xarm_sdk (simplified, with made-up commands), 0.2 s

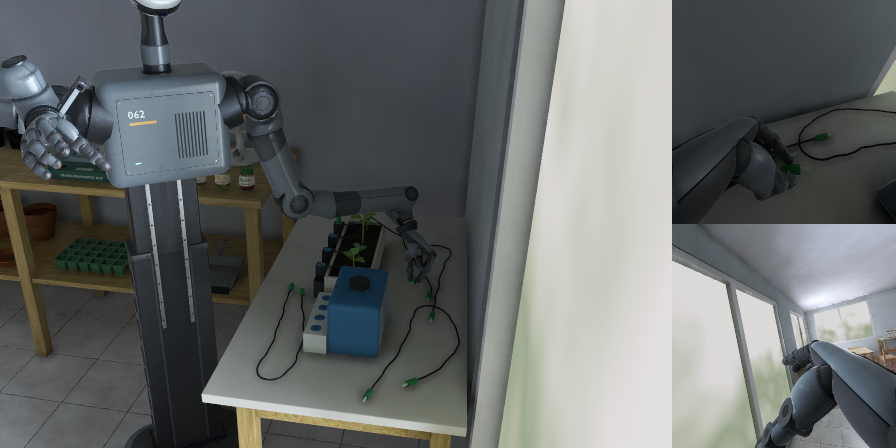R 505 -206 636, 72 50 -47, 69 -58 44, 96, tips 17 -13 122, 29 106 123, 6 107 125, -18 107 121. L 186 639 57, 36 -44 -82, -61 -78 15, 1, tips 16 -34 124, 25 -59 125, 6 -44 67, -13 -42 59. Base. Camera 1576 -243 997, -82 37 -43, 41 91 1
right.set_servo_cartesian([505.0, -206.3, 636.5, 137.3, -49.9, 85.3])
right.set_gripper_position(850)
right.move_thumb(16.8, -12.7, 121.9)
right.move_index(29.1, 106.0, 123.5)
right.move_middle(5.6, 107.0, 124.6)
right.move_ring(-18.0, 106.8, 121.1)
left.set_servo_cartesian([186.3, 638.8, 57.1, 169.6, -33.1, -32.5])
left.set_gripper_position(10)
left.move_thumb(16.5, -33.7, 123.7)
left.move_index(24.5, -58.5, 124.8)
left.move_middle(5.6, -44.0, 66.8)
left.move_ring(-13.4, -41.7, 58.8)
base.move(0.0, 0.0, 0.0)

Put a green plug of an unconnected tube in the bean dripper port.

right.set_servo_cartesian([504.9, -206.6, 636.5, 137.3, -49.9, 85.3])
left.set_servo_cartesian([182.7, 641.9, 78.5, 175.6, -31.1, -40.7])
left.set_gripper_position(0)
left.move_thumb(18.4, -42.6, 120.7)
left.move_index(23.5, -49.5, 121.8)
left.move_middle(5.6, -45.0, 64.8)
left.move_ring(-13.4, -42.7, 57.8)
